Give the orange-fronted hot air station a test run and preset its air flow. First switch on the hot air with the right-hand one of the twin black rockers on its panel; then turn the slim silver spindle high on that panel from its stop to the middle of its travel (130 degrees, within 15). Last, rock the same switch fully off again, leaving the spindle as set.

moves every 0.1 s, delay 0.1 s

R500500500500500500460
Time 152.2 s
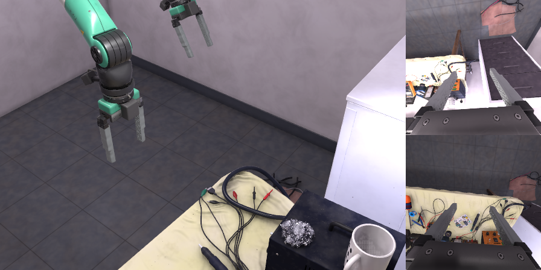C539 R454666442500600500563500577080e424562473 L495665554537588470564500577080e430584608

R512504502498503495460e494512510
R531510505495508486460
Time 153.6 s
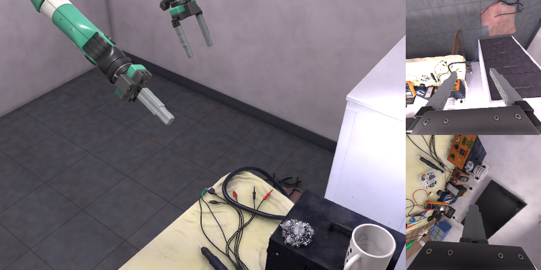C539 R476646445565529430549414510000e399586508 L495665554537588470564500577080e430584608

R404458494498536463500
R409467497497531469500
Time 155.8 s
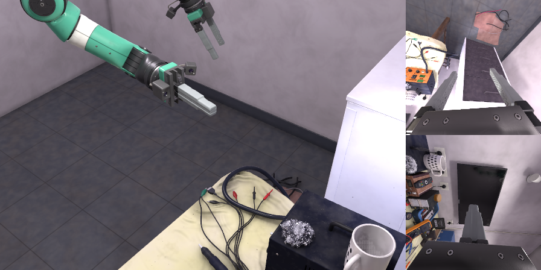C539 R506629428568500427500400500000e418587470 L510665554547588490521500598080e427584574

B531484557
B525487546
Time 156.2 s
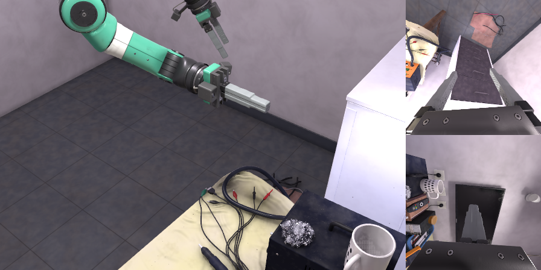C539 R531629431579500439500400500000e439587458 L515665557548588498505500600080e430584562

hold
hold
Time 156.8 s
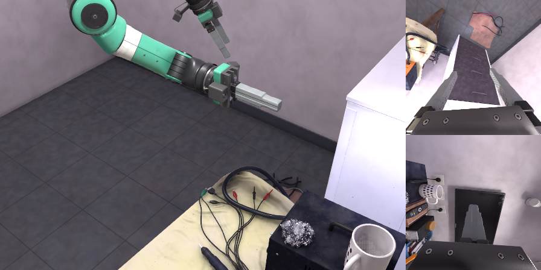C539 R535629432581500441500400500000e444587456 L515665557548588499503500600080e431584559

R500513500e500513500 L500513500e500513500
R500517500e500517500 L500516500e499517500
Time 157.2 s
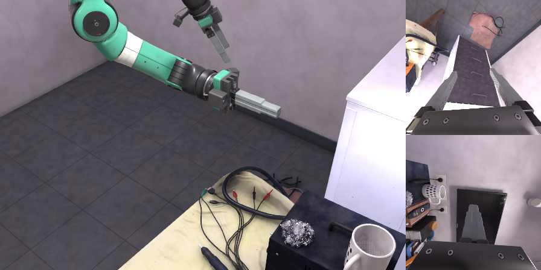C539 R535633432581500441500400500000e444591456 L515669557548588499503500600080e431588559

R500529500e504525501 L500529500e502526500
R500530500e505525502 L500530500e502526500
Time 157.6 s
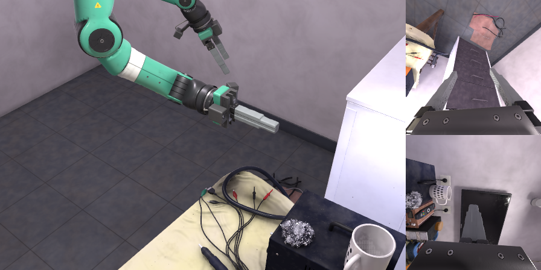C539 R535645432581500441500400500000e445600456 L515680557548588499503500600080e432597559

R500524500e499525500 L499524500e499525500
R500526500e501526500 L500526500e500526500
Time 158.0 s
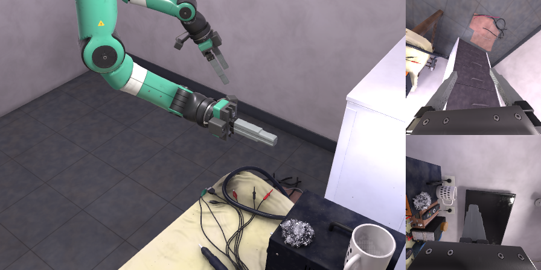C539 R535654432581500441500400500000e445609456 L515689557548588499503500600080e432606559

R500526500e501526500 L500526500e500526500
R500526500e500526500 L500525500e500525500
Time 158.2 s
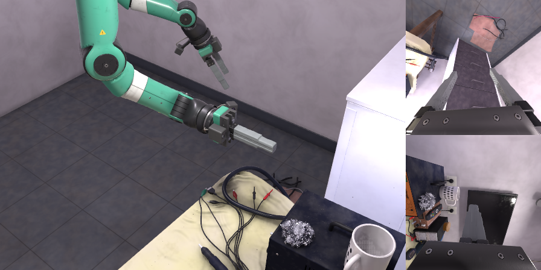C539 R535658432581500441500400500000e445613456 L515694557548588499503500600080e432610559

R501526500e501525500 L500526500e500525500
R500525500e500525500 L500525500e500525500
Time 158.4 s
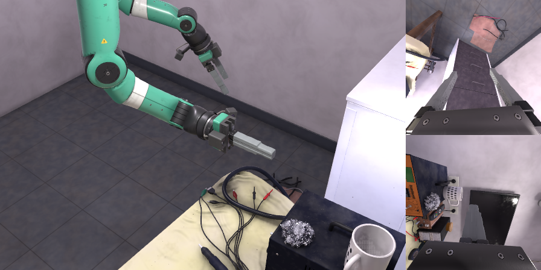C539 R535663432581500441500400500000e445618456 L515698557548588499503500600080e432615559

R500525500e500525500 L500525500e500525500
R500524500e499525500 L500524500e499525500
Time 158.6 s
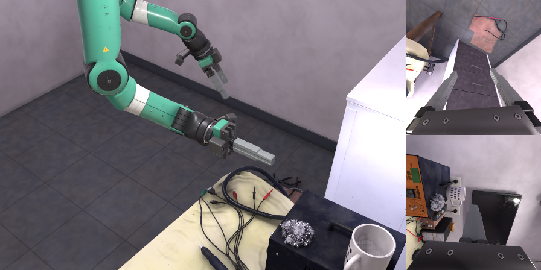C539 R535667432581500441500400500000e445622456 L515703557548588499503500600080e432619559

R500525500e500525500 L500525500e500525500
R500525500e500525500 L500525500e500525500
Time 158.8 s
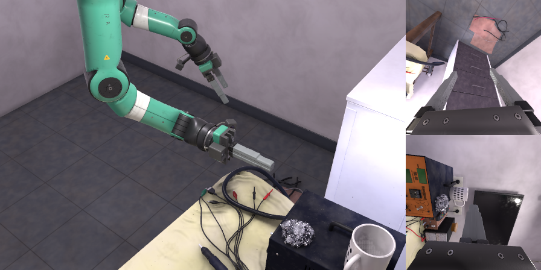C539 R535672432581500441500400500000e445627456 L515707557548588499503500600080e432624559

R500525500e500525500 L500525500e500525500
R500524500e499525500 L500524500e499525500
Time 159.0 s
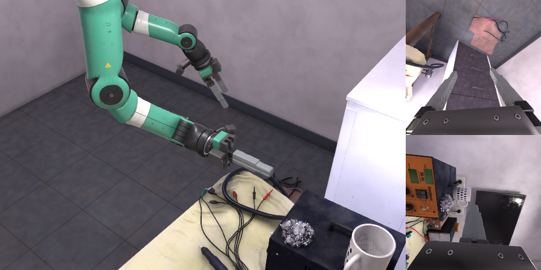C539 R535676432581500441500400500000e445631456 L515712557548588499503500600080e432628559

R500525500e500525500 L500525500e500525500
R500525500e500525500 L499524500e499525500
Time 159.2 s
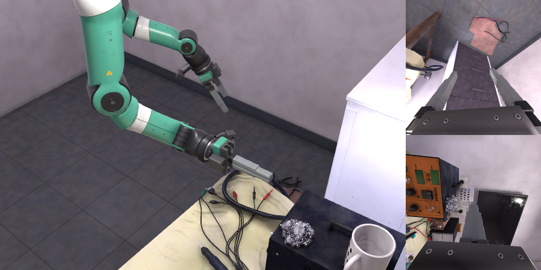C539 R535680432581500441500400500000e445636456 L515716557548588499503500600080e432633559

R500525500e500525500 L500525500e500525500
R500525500e500525500 L500525500e500525500
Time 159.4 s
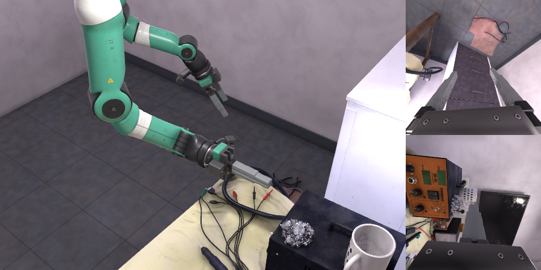C539 R535685432581500441500400500000e445640456 L515721557548588499503500600080e432637559

R500524500e499525500 L500524500e500525500
R500525500e500525500 L500525500e500525500
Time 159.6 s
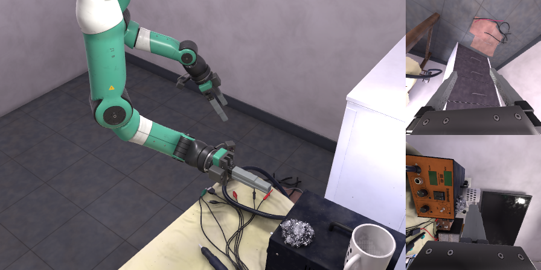C539 R535689432581500441500400500000e445645456 L515725557548588499503500600080e432642559

R500525500e500525500 L500525500e500525500
R500526500e501525500 L500526500e500525500
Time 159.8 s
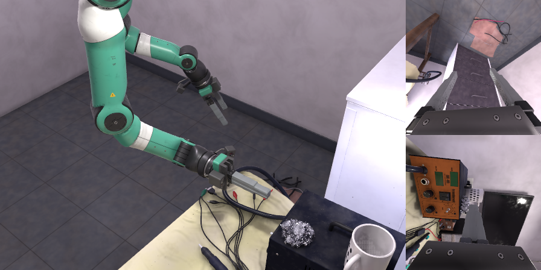C539 R535694432581500441500400500000e445649456 L515730557548588499503500600080e432646559

R500525500e500525500 L500525500e500525500
R500524500e499525500 L500524500e500525500
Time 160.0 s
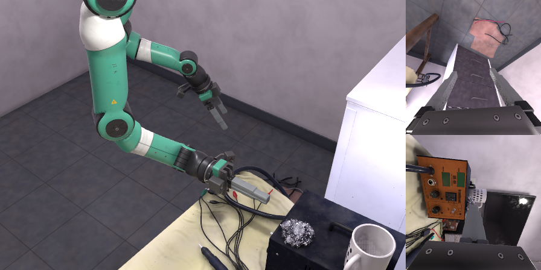C539 R535698432581500441500400500000e445654456 L515734557548588499503500600080e432651559

R500525500e500525500 L500525500e500525500
R500524500e500525500 L500524500e500525500
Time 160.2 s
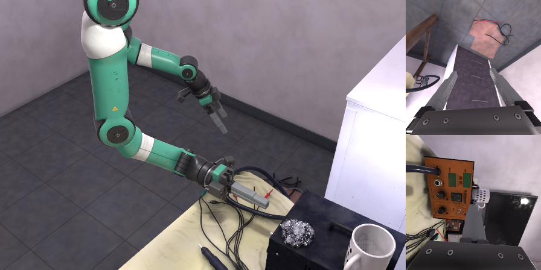C539 R535703432581500441500400500000e445658456 L515739557548588499503500600080e432655559

R500524500e499525500 L500524500e500525500
R500521500e496525499 L500521500e498525500
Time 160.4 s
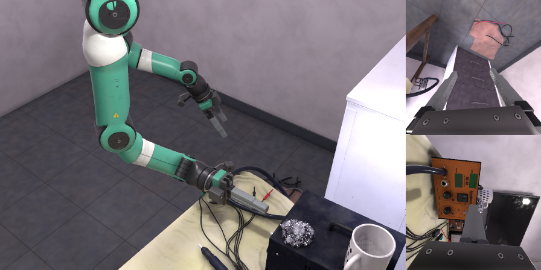C539 R535706432581500441500400500000e445663456 L515742557548588499503500600080e432659559

R500518500e494523498 L500518500e497523500
R500513500e496517498 L500513500e498517500
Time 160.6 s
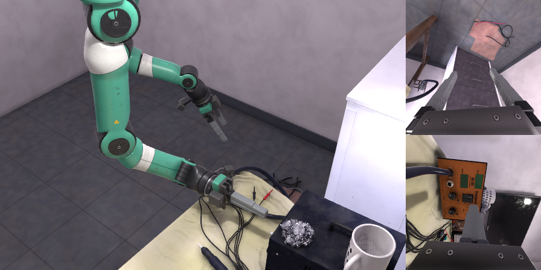C539 R535711432581500441500400500000e445667456 L515747557548588499503500600080e432664559

R500508500e498510499 L500508500e499510500
hold
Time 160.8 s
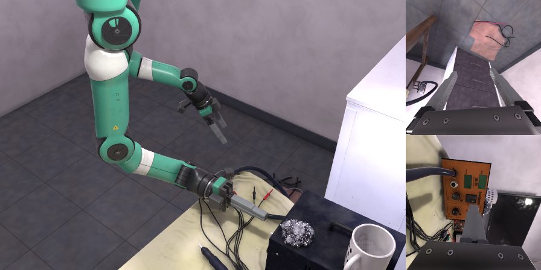C539 R535713432581500441500400500000e444671456 L515749557548588499503500600080e431668559

hold
hold
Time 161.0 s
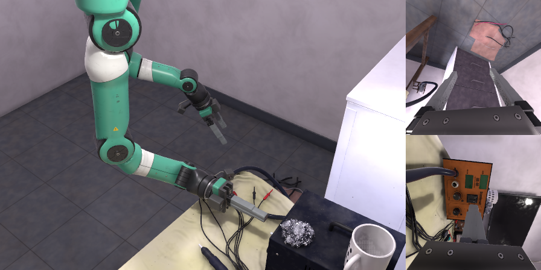C539 R535713432581500441500400500000e444672455 L515749557548588499503500600080e431668559

R505499494
R511498488500499500500
R516496483
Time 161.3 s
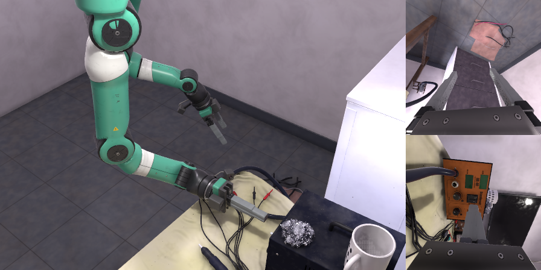C539 R535713431581500441500400500000e444672456 L515749557548588499503500600080e431668559

R516496483
R515494486500499500500
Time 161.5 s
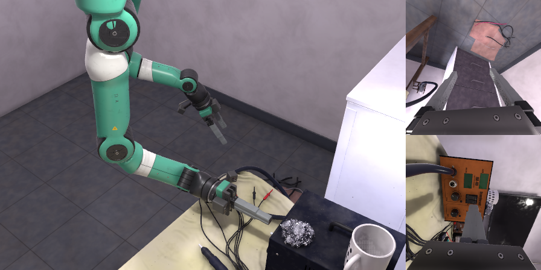C539 R538713428581500441500400500000e444672457 L515749557548588499503500600080e431668559

R513493490
R510493493
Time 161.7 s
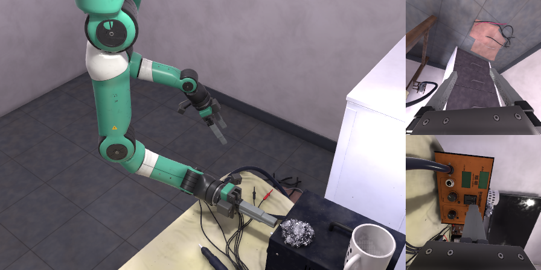C539 R541712426581500442500400500000e445672458 L515749557548588499503500600080e431668559

R507494495
hold
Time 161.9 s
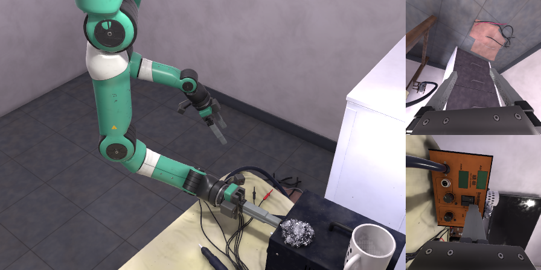C539 R543711424582500442500400500000e446672458 L515749557548588499503500600080e431668559

hold
hold
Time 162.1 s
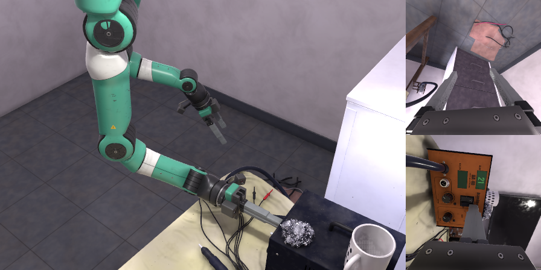C539 R543710424582501442501400499000e445672458 L515749557548588499503500600080e431668559

R497499501494501502500
R490501504489501506500
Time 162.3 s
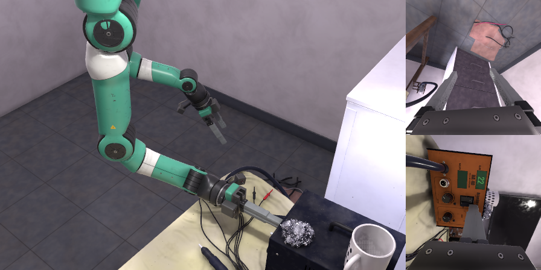C539 R543710424582501442501400499000e445672458 L515749557548588499503500600080e431668559

R484504503485500509500
R480506501484500511518
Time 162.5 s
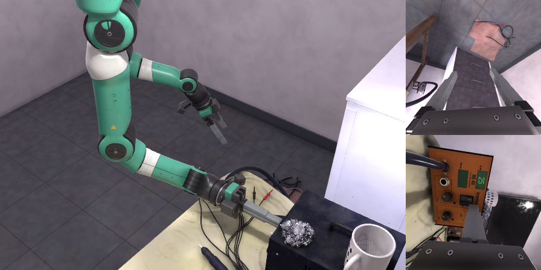C539 R542710424581500442503400505000e445672458 L515749557548588499503500600080e431668559

R482505495484500511500
R487504490485500511500
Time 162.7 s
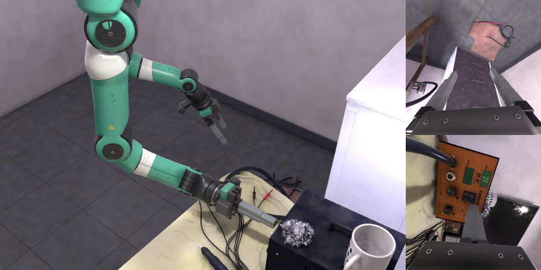C539 R539711425581500442510402515000e443672458 L515749557548588499503500600080e431668559

R493503488488500508500
R498503488492500505500
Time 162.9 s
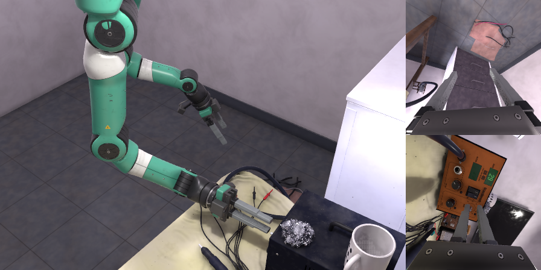C539 R536712423581500442517404524018e441671458 L515749557548588499503500600080e431668559

R504502489496500503500
R507501491
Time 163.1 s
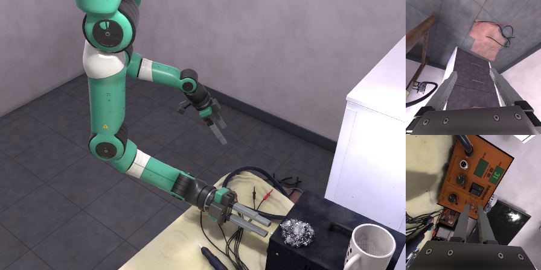C539 R535712421582500442521407530018e440671459 L515749557548588499503500600080e431668559

R506500494
hold
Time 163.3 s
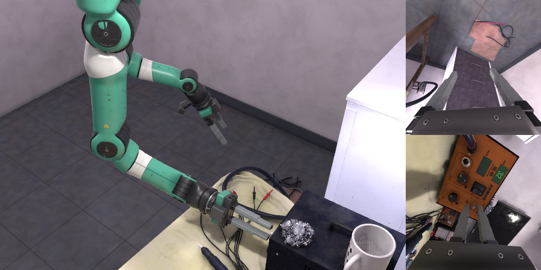C539 R536712419582500442522407531018e442671459 L515749557548588499503500600080e431668559

hold
R500500500500500500482
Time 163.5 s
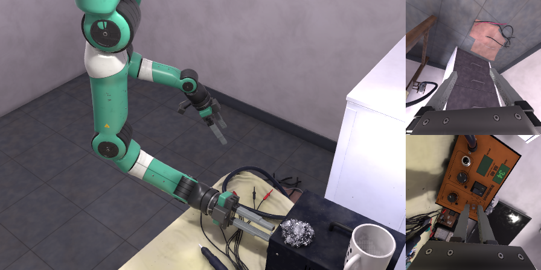C539 R537712419581500442522407531018e442672459 L515749557548588499503500600080e431668559

hold
hold
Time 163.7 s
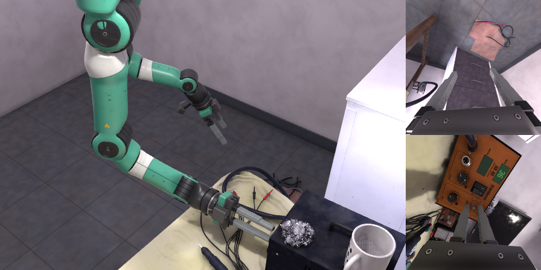C539 R537712419581500442522407531018e442672459 L515749557548588499503500600080e431668559

hold
R500500500503500498500
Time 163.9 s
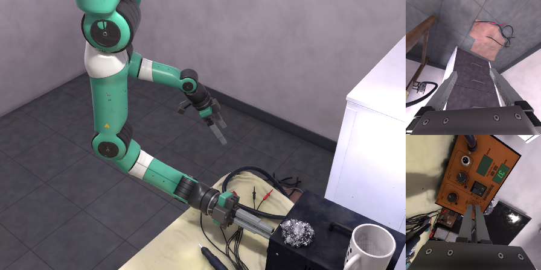C539 R537712419581500442522407531006e442672459 L515749557548588499503500600080e431668559

R500500501518500487500
R500500501535500476500
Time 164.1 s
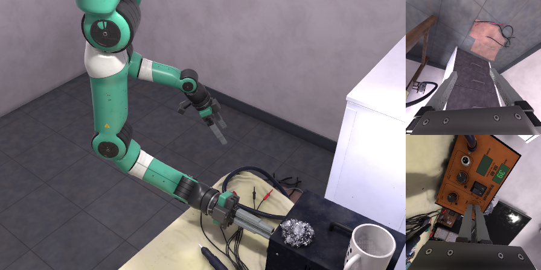C539 R537712419581500442521407530006e442672459 L515749557548588499503500600080e431668559

R500500501547500467500
R500500501551500464500
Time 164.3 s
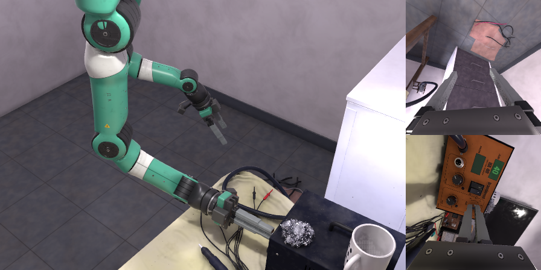C539 R537712419581500442509401513006e442672459 L515750557548588499503500600080e431668559

R500500501552500463500
R500500501552500463500
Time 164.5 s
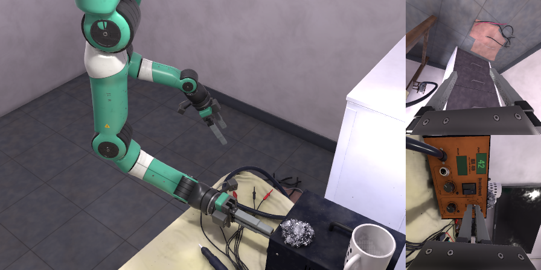C539 R537712419581500442488402483006e442672459 L515750557548588499503500600080e431668559

R500500501552500463500
R500500500552500463500
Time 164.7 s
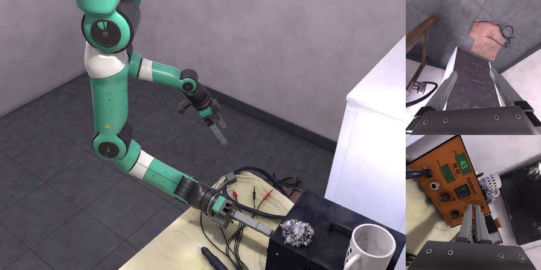C539 R537712419581500442467418454006e442672459 L515749557548588499503500600080e431668559

R500500500552499463500
R500500500552499464500
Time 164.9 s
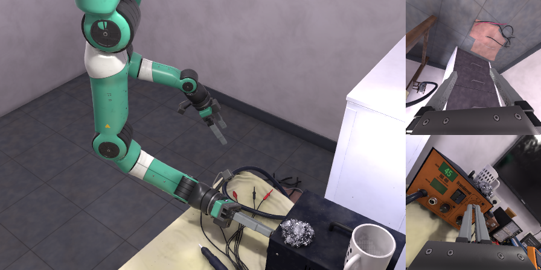C539 R537712419581500442451446432006e442672459 L515749557548588499503500600080e431668559

R500500500552500464500
R500500500550500466500
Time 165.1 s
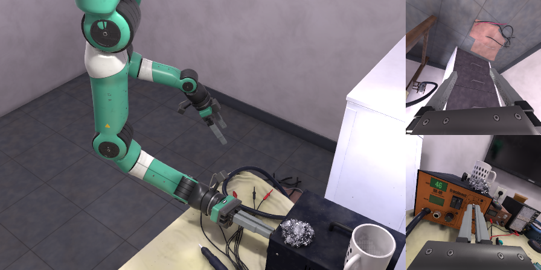C539 R537712419582500442443482420006e442672459 L515749557548588499503500600080e431668559

R500500500535500476500
hold
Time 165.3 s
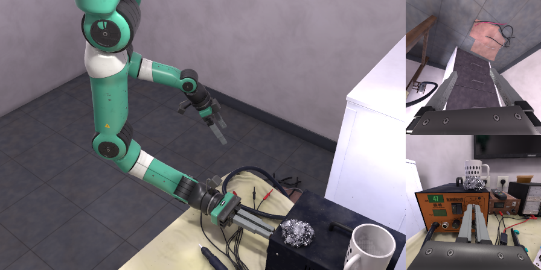C539 R537713419581500442443519420006e442672459 L515749557548588499503500600080e431668559

R500500500505500496500
hold
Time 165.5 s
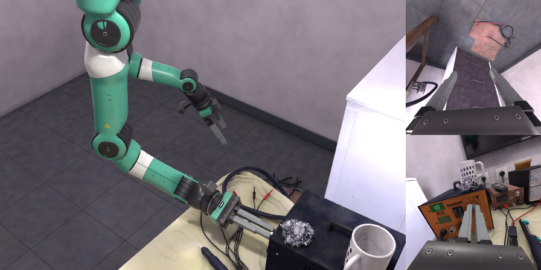C539 R537712419582500442446536424006e442672459 L515749557548588499503500600080e431668559

hold
hold
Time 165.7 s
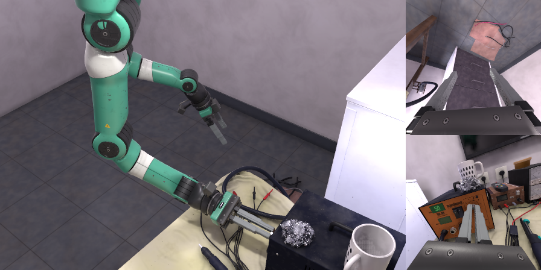C539 R537712419582500442446538424006e442672459 L515749557548588499503500600080e431668559

R500500500500500500512
hold
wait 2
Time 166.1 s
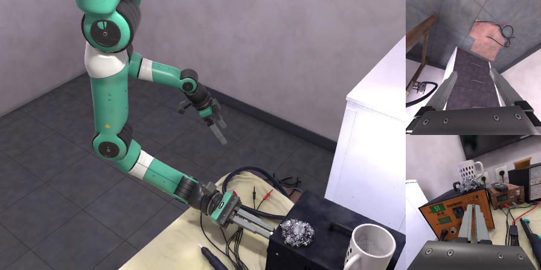C539 R537712419582500442446538424007e442672459 L515749557548588499503500600080e431668559

R499500500499500501500
R496500503495500503500
